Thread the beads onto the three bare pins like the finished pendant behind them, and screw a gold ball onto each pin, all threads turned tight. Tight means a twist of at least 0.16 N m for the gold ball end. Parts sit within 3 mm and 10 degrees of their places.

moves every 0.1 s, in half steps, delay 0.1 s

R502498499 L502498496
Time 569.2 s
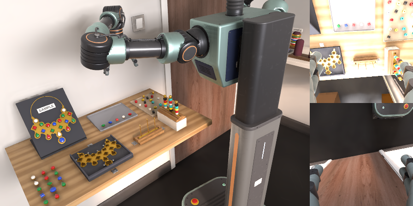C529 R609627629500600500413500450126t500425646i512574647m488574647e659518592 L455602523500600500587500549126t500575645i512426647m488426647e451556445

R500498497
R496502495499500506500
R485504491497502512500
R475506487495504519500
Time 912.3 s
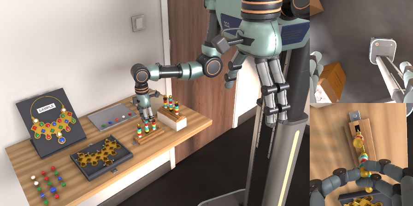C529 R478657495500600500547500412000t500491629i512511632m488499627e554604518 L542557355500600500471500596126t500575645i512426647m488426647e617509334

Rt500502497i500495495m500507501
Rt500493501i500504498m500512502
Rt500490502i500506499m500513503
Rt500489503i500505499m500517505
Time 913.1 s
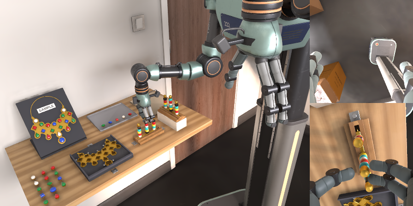C529 R478657495499600500547500412022t500481630i512519631m488521631e554604518 L542557355500600500471500596126t500575645i512426647m488426647e617509334

R504500495500430500500i500498500m500496500
R505498496500434500500m500493498
R503498500500468500500m500494498
Rm500496499
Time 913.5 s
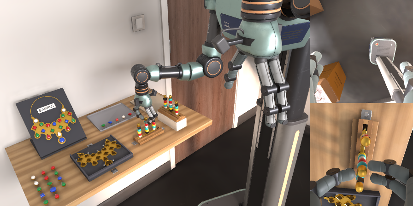C529 R478657494500600500575500434019t500482629i512517630m488520631e555604517 L542557355500600500471500596126t500575645i512426647m488426647e617509334

hold
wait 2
R500498500
hold
hold
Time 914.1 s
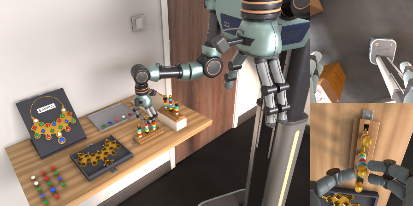C529 R478657494500600500576500435018t500482629i512517631m488517631e555604517 L542557355500600500471500596126t500575645i512426647m488426647e617509334

R500498500
hold
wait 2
Rt500504500i500495500m500495500
hold
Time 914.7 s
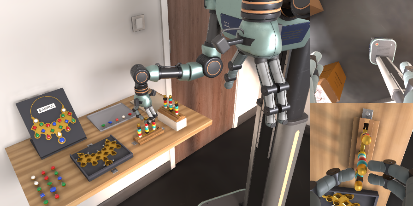C529 R478657494500600500576500435018t500482629i512517631m488517631e554603517 L542557355500600500471500596126t500575645i512426647m488426647e617509334

Rt500504500i500495500m500495500
Rt500504500i500495500m500495500
Rt500498500i500500499m500495500
Rm500495500
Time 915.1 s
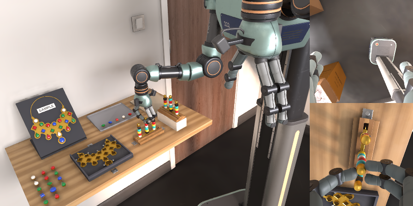C529 R478657494500600500576500435009t500486630i512513631m488511631e554603517 L542557355500600500471500596126t500575645i512426647m488426647e617509334

Ri500501499m500495500
Rt500504498i500497499m500498499
Rt500510495i500492497m500495496
Rt500516491i500487494m500491493
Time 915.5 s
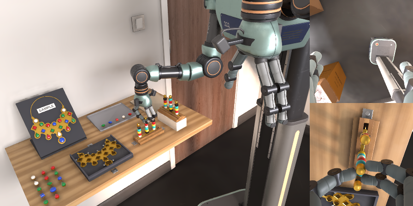C529 R478657494500600500576500435007t500485629i512513630m488506630e554603517 L542557355500600500471500596126t500575645i512426647m488426647e617509334

Rt500515491i500486493m500490494
Rt500514491i500484492
Rt500514491i500482491
Rt500515490i500482490m500496498
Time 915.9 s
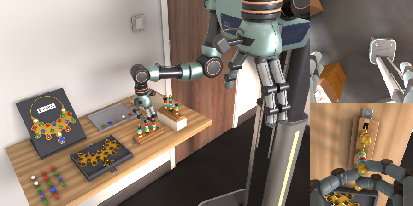C529 R478657493500600500576500435000t500489629i512514631m488499626e554603517 L542557355500600500471500596126t500575645i512426647m488426647e617509334

Ri500481490m500495498
R498500504500508500500
R498502507500524500500
R498502507500526500500
R498500504500516500500
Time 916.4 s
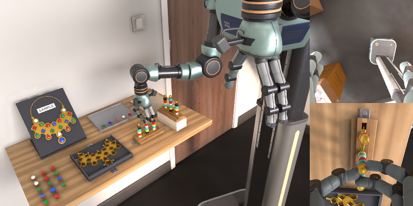C529 R478657494500600500569500427000t500489629i512514631m488498626e554603517 L542557355500600500471500596126t500575645i512426647m488426647e617509334

hold
hold
R501500504500516500500t500515490i500480489
R499500506500532500500
